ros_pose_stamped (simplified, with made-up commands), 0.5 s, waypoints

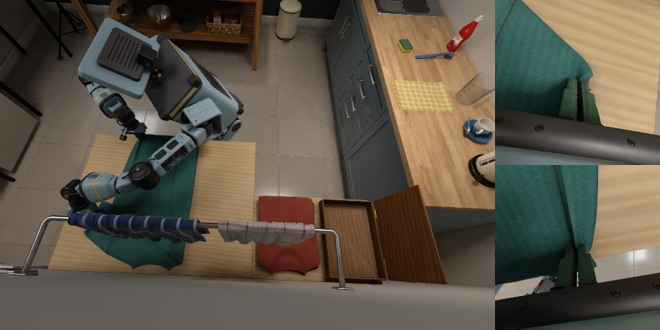R 354 -3 14, 1 0 -100, 81 -59 0, 5. L 747 313 18, 34 46 -82, 80 -60 0, 4. Base. Camera 271 861 1131, -26 -33 -91, -83 56 4
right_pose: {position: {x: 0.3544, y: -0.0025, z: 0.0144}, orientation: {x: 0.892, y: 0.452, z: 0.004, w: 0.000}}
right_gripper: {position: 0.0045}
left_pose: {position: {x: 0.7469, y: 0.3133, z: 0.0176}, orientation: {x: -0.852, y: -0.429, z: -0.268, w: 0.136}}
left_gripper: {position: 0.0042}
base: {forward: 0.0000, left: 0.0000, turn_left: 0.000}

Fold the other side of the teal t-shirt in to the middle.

right_pose: {position: {x: 0.3533, y: -0.0021, z: 0.0187}, orientation: {x: 0.894, y: 0.448, z: 0.005, w: -0.004}}
right_gripper: {position: 0.0000}
left_pose: {position: {x: 0.7448, y: 0.3155, z: 0.0294}, orientation: {x: -0.853, y: -0.428, z: -0.266, w: 0.137}}
left_gripper: {position: 0.0061}
base: {forward: 0.0001, left: 0.0000, turn_left: 0.000}
